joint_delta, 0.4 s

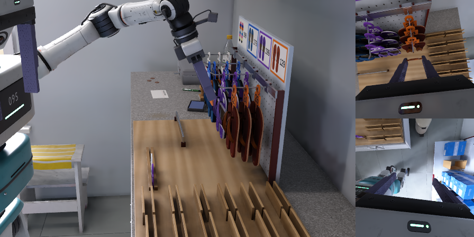R joints -2 140 39 86 -35 115 -151, 311 -311 1345, 0 0 -100, 0 -100 0, 128. L joints 123 31 -104 73 -82 87 51, 614 229 1197, 39 8 -92, 21 -98 0, 49. Torso joints 392. Base. Camera 643 -953 1572, -9 93 -36, 99 10 1

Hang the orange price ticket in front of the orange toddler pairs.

R499500500499500500500500 L487483500455497495473496 B500500500
